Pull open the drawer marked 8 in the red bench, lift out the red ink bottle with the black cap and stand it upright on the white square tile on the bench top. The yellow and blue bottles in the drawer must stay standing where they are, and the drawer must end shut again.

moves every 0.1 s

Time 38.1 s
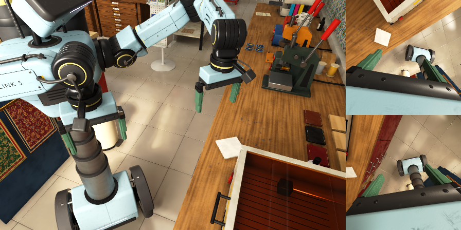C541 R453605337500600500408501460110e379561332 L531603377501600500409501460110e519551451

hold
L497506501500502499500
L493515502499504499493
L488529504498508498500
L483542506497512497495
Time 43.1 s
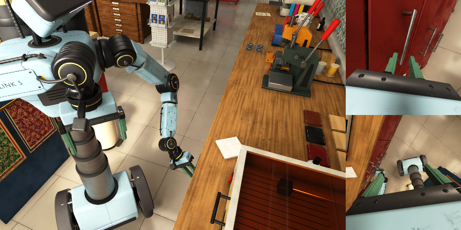C541 R453605337500600500408500460110e379561332 L528740405563571468433570525031e492651479

L506510482501502499497
L508511488
L509510493
L506507496
hold
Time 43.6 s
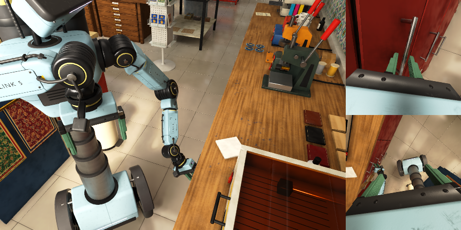C541 R453605337500600500408501460110e379561332 L532745400563571468434571526028e491655472

hold
L500500501500501500472
hold
hold
hold
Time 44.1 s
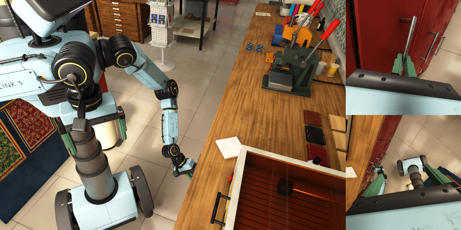C541 R453605337500600500408501460110e379561332 L532745400563571468434570526010e491655472

L501499500500500500500
L497499501
L491499503
L482499507
L473499511
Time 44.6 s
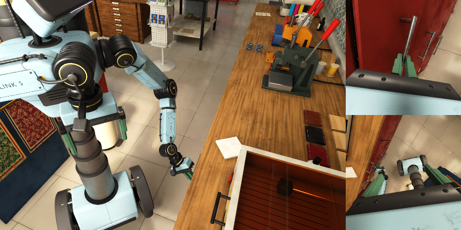C541 R453605337500600500408500460110e379561332 L527745402563571468434571526010e489655474

L467499513
L463499515
L461499515e487500514
L460498516
L461498516
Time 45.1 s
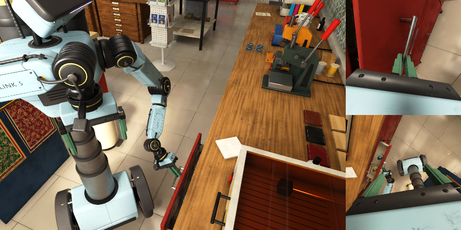C541 R453605337500600500408500460110e379561332 L507745410563571467434570526010e482656482

L461498515
L461498516
L460498516
L461498516
L460498516
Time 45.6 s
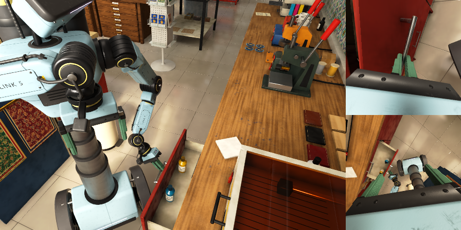C541 R453605337500600500408500460110e379561332 L486745418563571467434571526010e471656488

L460498516
L460498516
L463498515e483499506
L468498513
L475498510
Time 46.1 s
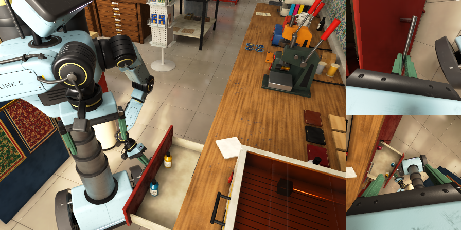C541 R453605337500600500408500460110e379561332 L467746425563571467434571526010e460656491

L481498508
L488498505
hold
hold
L499498501
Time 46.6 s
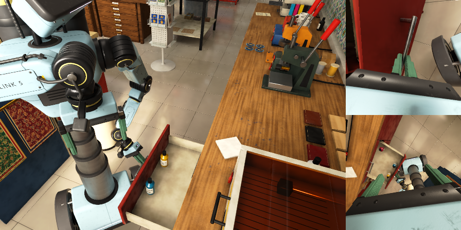C541 R453605337500600500408500460110e379561332 L463746427563571467434570526010e457656492

L494497503
L489497505
L483497508501500499500
L480496509
L481496509501500499500
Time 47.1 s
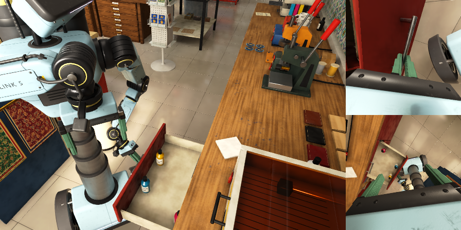C541 R453605337500600500408500460110e379561332 L456746429563571468434570526010e453656493

L486496506
L492496504
hold
hold
L500500500500500500500
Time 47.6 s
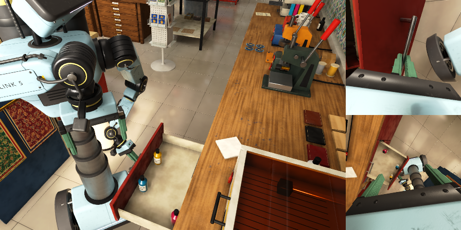C541 R453605337500600500408500460110e379561332 L454746430563571468434570526010e451656493

hold
hold
hold
L500500500500500500517
hold
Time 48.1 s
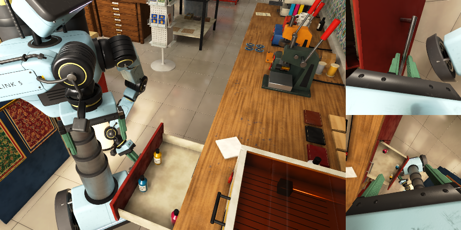C541 R453605337500600500408501460110e379561332 L454746430563571468434571526026e451656493

hold
hold
L500499500
L495492503
L490483506500500499506
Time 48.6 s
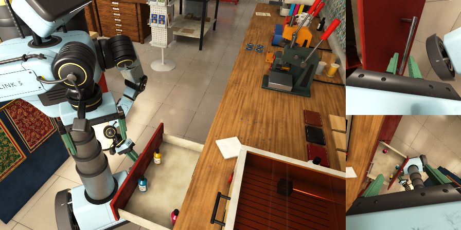C541 R453605337500600500408501460110e379561332 L452743431563571468434571526028e451655494

L487475504498495502500
L488469499495489506503
L493469493493484509500
L498471489491481511503
L500473486490480512500
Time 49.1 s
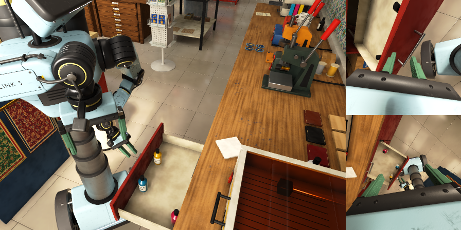C541 R453605337500600500408501460110e379561332 L448727429559577475420561499039e447650500

L500473486491479512503
L501473485491479512500
L503474482490479511503
L509477476490480511500e491506492
L516481468491480512500e493514484
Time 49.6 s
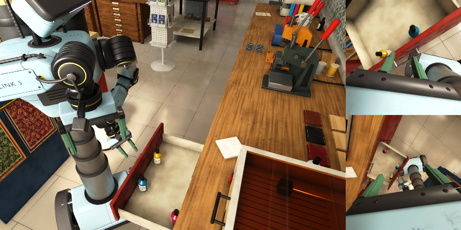C541 R453605337500600500408501460110e379561332 L451713418548586482418537457045e441649500

L525489461492483510500e496523474
L532498456494487507500e501528465
L536502454495489506500e506529459
L536503454495490506503e509527456
L536504454495490506500e511525453
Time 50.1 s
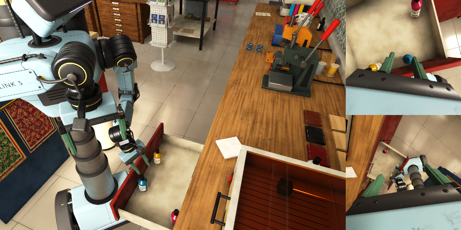C541 R453605337500600500408501460110e379561332 L469713394540590483427520435048e442663481

L536504454495490506503
L537503454495490506500
L536503454495490506500
L535503455495490506500
L533503457496491505500
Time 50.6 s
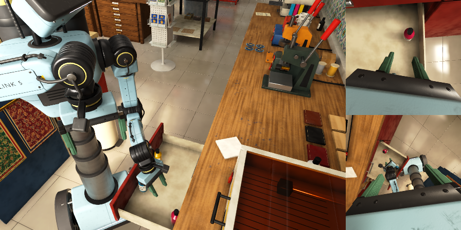C541 R453605337500600500408501460110e379561332 L489715368533593482440506420050e449672453

L526502467497493504500
L518501478497495503500
L509500488
L503500496499499500500
hold
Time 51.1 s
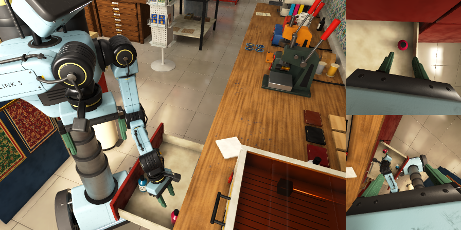C541 R453605337500600500408501460110e379561332 L496715360530593481445501416050e453673440

hold
hold
L502505499498500497500
L506511498496500494496
L510518496494500491500
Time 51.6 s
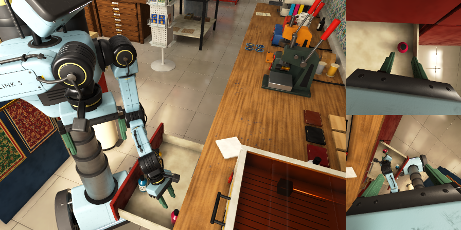C541 R453605337500600500408501460110e379561332 L497718359536590477445501416046e453673442

L512525494492500489500
L513528493494500491500
L513526493496500495496
L512522493
L509517494e510499493
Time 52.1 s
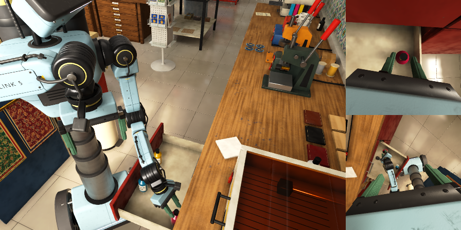C541 R453605337500600500408501460110e379561332 L504732355546584470445500416042e454673442

L505509497
hold
hold
L500501500500501500460
L500501500500501500460
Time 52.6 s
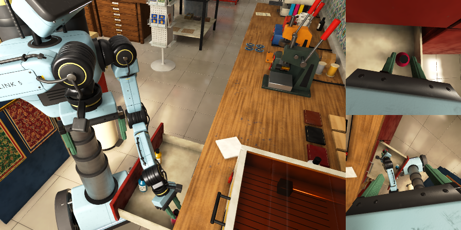C541 R453605337500600500408501460110e379561332 L505734355545584470445500417032e456672441

L500500500500500500461
hold
hold
hold
hold
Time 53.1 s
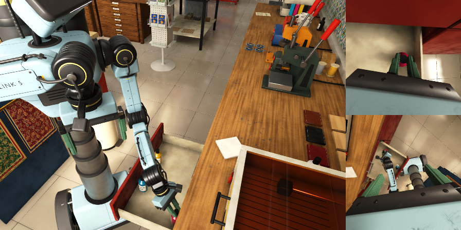C541 R453605337500600500408501460110e379561332 L505733355545584470445500417020e456672441

hold
L495495502
L490488504
L490480504
L492472503
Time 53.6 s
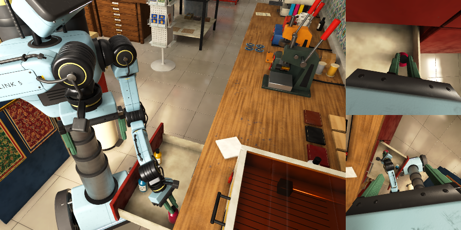C541 R453605337500600500408501460110e379561332 L501727356545584470445500417020e454673443

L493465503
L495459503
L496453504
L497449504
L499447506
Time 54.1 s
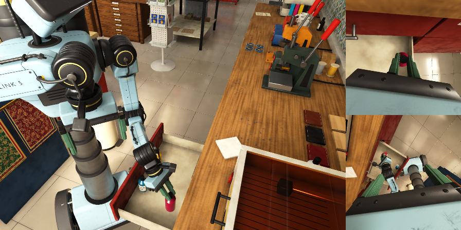C541 R453605337500600500408501460110e379561332 L498702359545584470445500417020e451673445

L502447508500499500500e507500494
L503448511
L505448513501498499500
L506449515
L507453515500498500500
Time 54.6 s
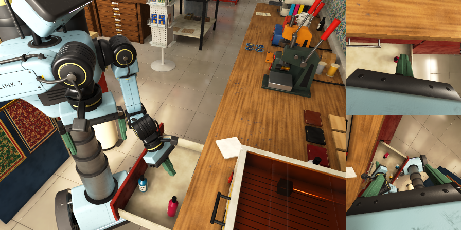C541 R453605337500600500408501460110e379561332 L500674366546584471447500415000e456672440

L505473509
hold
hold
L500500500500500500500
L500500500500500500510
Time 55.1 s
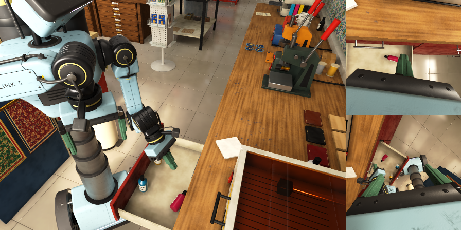C541 R453605337500600500408501460110e379561332 L501669367546584471447500415000e458672437

L498508503499497501507
L496518505497493503507
L494533509494487506500
L493545513492482508509
L492551516491480510500
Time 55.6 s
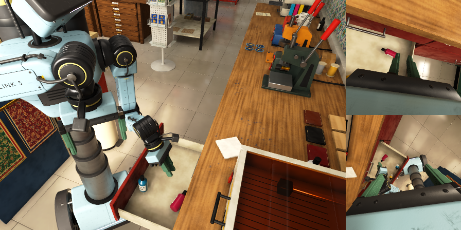C541 R453605337500600500408501460110e379561332 L498686372544586473468487406019e446673445

L493552516490480512509
L495550514490480513500
L497547514490480513508e478495511
L499543513490480513500e486496509
L500540512491481514507e497498510
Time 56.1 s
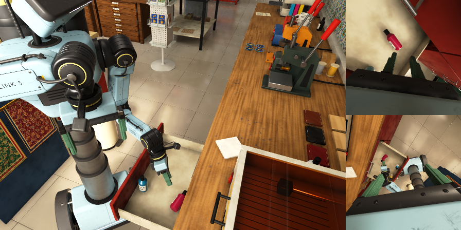C541 R453605337500600500408501460110e379561332 L496712379532590471511466407043e432670453

L501535511491481515500e502499507
L502532510491481515507e499500501
L502528508491482515500
L503525507491482515506e502501497
L503521506492481516500e506501498
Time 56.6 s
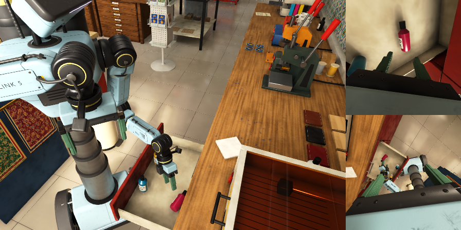C541 R453605337500600500408501460110e379561332 L498729384517592464553461425057e432670454

L504518506492481516507
L503514505492482516500
L502512504493482516505
L502510502493482515500
L502508502494483515500
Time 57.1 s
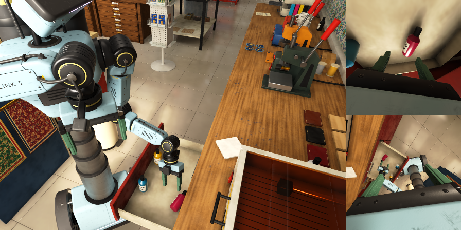C541 R453605337500600500408501460110e379561332 L499736386503589454585473455069e434671450

L502504502495487512500
L502503501497491508500
L501502501498495504500
L500500500
hold
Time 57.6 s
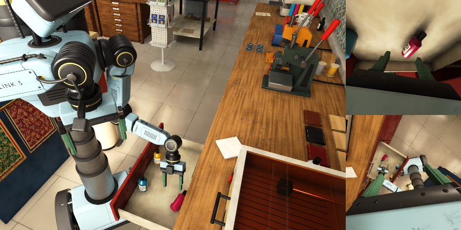C541 R453605337500600500408501460110e379561332 L500737387500586450592481466069e435671447

hold
L504506496
L508513492
L511517490
L512518489
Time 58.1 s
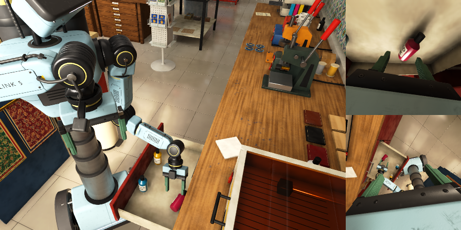C541 R453605337500600500408501460110e379561332 L503743383499586450592481466069e439672445

L510518489501501500500
L506517489501501500497
L504515490
L503513491
L502512493500500500495
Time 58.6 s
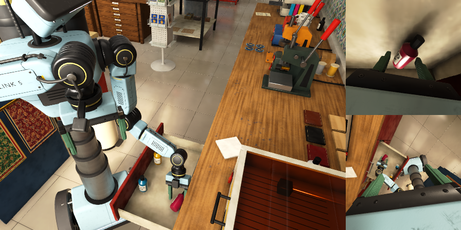C541 R453605337500600500408501460110e379561332 L506751377499587450592481465064e447672439

L501510494
L501506497
L500502498
hold
L499500500500500500460
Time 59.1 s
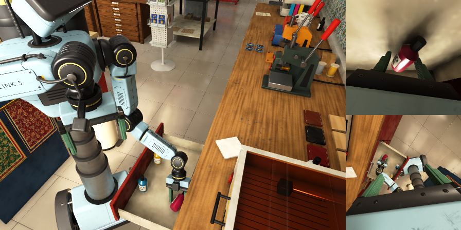C541 R453605337500600500408501460110e379561332 L507753376499587450592481465057e449672437

L500500500500500500460
L500500500500500500460
L500500500500500500490
L500500500500500500490
L500500500500500500490
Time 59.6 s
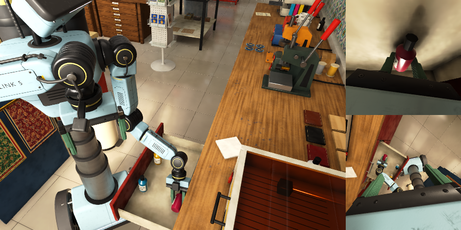C541 R453605337500600500408501460110e379561332 L507753376499587450592481465043e449672437

hold
hold
hold
hold
L498492505
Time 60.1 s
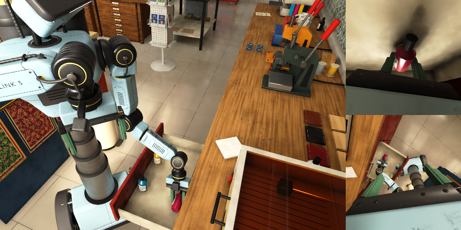C541 R453605337500600500408501460110e379561332 L506753376499587450592481465043e449672437

L496484511
L491475516500500499500
L487468516501502497500
L488460507502507493500
L493453496504511488500e486498517
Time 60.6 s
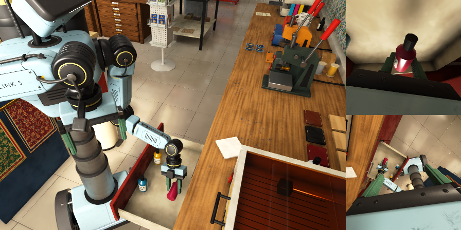C541 R453605337500600500408500460110e379561332 L501736382503588453587475459043e437672445

L496450488505513485500e496499518
L497450486505514485500e500499511
L498449486505514485500e501500503
L499448486505514484500e505501500
L502448487505514484500
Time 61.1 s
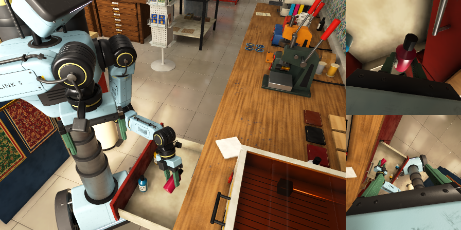C541 R453605337500600500408500460110e379561332 L500707375519589459563457435043e437672450

L504448489505514484500
L507448490506513484500
L510448492507513484500e523502485
L514448494507513484500e528502483
L519450497508512483500
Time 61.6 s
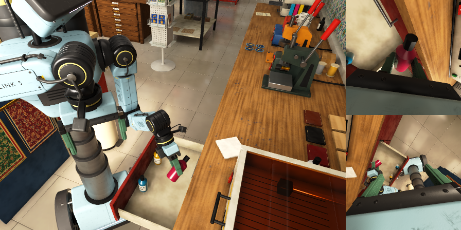C541 R453605337500600500408501460110e379561332 L506678371537586464530452418043e448673444

L525454502509510483500
L530458507509510483500
L536464512509509483500
L540471517510508482500
L543478521511507482500e539489523
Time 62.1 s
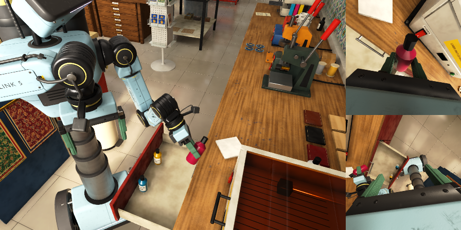C541 R453605337500600500408501460110e379561332 L524659378558576471500464407043e471670443

L546484525511507482500
L547491528511507482500
L546497530510507482500
L545501531510507481500e509485550
L543505531510507482500e504483550
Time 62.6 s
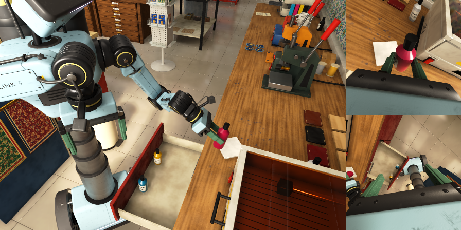C541 R453605337500600500408501460110e379561332 L550656393578557476479488403043e483663465

L539512527509506484500e498485541
L533517520506505488500e495489529
L522519511503503493500e495495515
L512517504501501497500
L504512500
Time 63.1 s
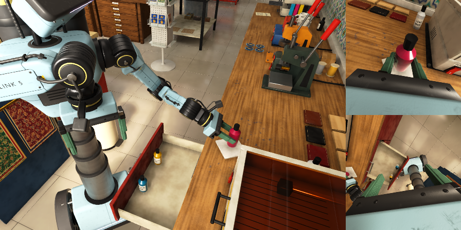C541 R453605337500600500408501460110e379561332 L563664400584547475471500404043e482658478

hold
L500500500
hold
L500500500
L500502500
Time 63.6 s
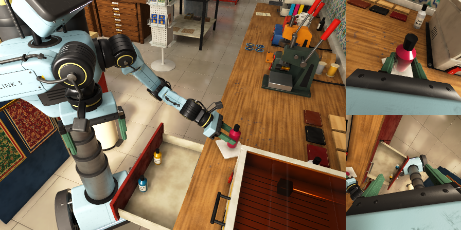C541 R453605337500600500408500460110e379561332 L563665400584547475472499404043e481658478

L500504500
L500505500
L499506500
L499506501
L500505501
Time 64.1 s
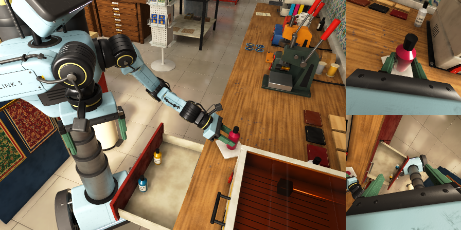C541 R453605337500600500408501460110e379561332 L563667400585547474472499404043e480659478

L500500500
hold
hold
hold
hold
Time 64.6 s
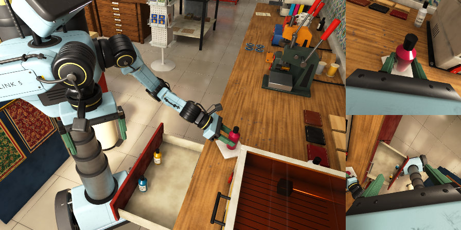C541 R453605337500600500408501460110e379561332 L563667400585547475472499404043e480659478

hold
L500500500500500500521
hold
hold
hold
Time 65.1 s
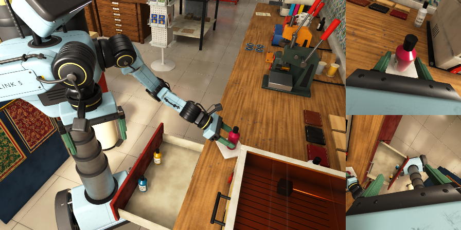C541 R453605337500600500408501460110e379561332 L563667400585547475472499404064e480659478

hold
L495497502
L487491504500500500503
L477489505501499499500
L467490505502498498500
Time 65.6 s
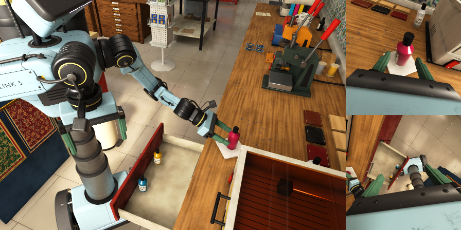C541 R453605337500600500408500460110e379561332 L555664402585546476473501404067e477659479

L457499502504497498497e474509501
L449509499506495497494e467512496
L445516500507494496500e460512495
L444519502507495497497e457509498
L445521505506497498500e457503503
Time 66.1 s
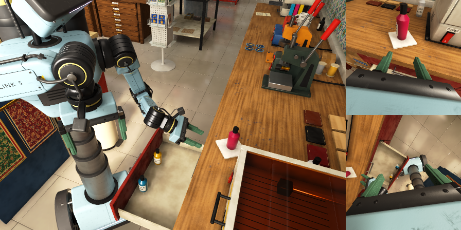C541 R453605337500600500408500460110e379561332 L526671403589544488481513403058e458664479

L446522508506498499497e458498508
L447524510506499500500e461492513
L447526512506500502497e465488516
L448527515505502504500e469484520
L449528517505503505496e473481522
